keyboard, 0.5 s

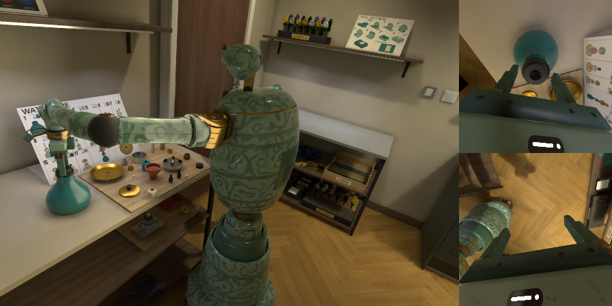R 327 542 1560, 0 100 0, 54 0 84, 110. L -538 549 835, 0 100 0, -40 0 92, 68. Base. Camera 716, 6 44 89, 99 -13 0

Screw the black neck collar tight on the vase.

L> a1 f1 x31
